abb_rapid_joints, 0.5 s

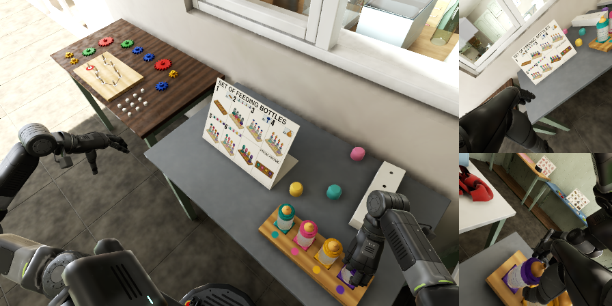R joints 110 56 -120 86 119 -108 -151, 384 -379 143, 0 0 -100, -100 4 0, 60, tips 15 9 124, 24 84 126, 6 84 125, -10 40 66, -22 39 59. L joints 101 103 -71 118 103 -77 -2, 330 433 294, 0 -1 -100, -94 34 0, 96, tips 15 12 123, 21 -106 124, 4 -106 125, -13 -107 122, -28 -104 102. Torso joints 279. Base. Camera 97 -199 974, 49 33 -81, 45 -89 -10
T_ROB_R: MoveAbsJ [109.7,55.6,-119.7,86.3,118.6,-107.8,-150.6], vmax, fine, tool0;
T_ROB_R: g_MoveTo 60.2;
T_ROB_R: Set_thumb [14.8,9.1,124.4];
T_ROB_R: Set_index [24.2,84.5,125.5];
T_ROB_R: Set_middle [6.1,84.1,125.3];
T_ROB_R: Set_ring [-9.6,40.4,65.9];
T_ROB_R: Set_little [-21.6,39.4,59.3];
T_ROB_L: MoveAbsJ [100.5,103.2,-71.1,118.4,103.3,-76.6,-2.1], vmax, fine, tool0;
T_ROB_L: g_MoveTo 96.0;
T_ROB_L: Set_thumb [15.1,12.0,123.1];
T_ROB_L: Set_index [21.1,-105.7,124.2];
T_ROB_L: Set_middle [4.0,-106.2,125.3];
T_ROB_L: Set_ring [-12.5,-106.9,121.5];
T_ROB_L: Set_little [-28.1,-104.4,102.2];
Set_torso [279.1];
Set_base [0.0,0.0,0.0];

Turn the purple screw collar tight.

T_ROB_R: MoveAbsJ [109.6,55.7,-119.8,86.3,118.5,-107.7,-150.4], vmax, fine, tool0;
T_ROB_R: g_MoveTo 45.5;
T_ROB_R: Set_thumb [14.9,16.6,124.4];
T_ROB_R: Set_index [24.2,75.8,125.5];
T_ROB_R: Set_middle [6.1,75.4,125.3];
T_ROB_R: Set_ring [-9.6,40.4,66.0];
T_ROB_R: Set_little [-21.5,39.5,59.4];
Set_base [0.2,0.1,0.0];
